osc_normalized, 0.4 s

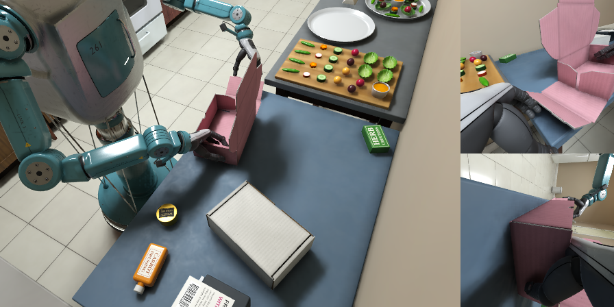R 526 -109 32, 76 3 -65, -6 100 -2, 5, tips 16 36 123, 22 56 125, 4 57 124. L 468 274 32, -19 -51 -84, -93 35 0, 61, tips 15 -9 125, 22 -85 126, 4 -85 125. Base. Camera 783 -652 790, -25 57 -78, 94 33 -5

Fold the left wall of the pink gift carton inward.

[0.000, 0.000, 0.000, 0.000, 0.000, 0.000, 1.00, 0.000, 0.000, 0.000, 0.000, 0.000, 0.000, 0.000, 0.000, 0.000, 0.016, -0.247, 0.163, 0.013, -0.008, -0.111, -0.27, 0.000, 0.000, 0.000, 0.000, 0.000, 0.000, 0.000, 0.000, 0.000, 0.000, 0.000, 0.000]
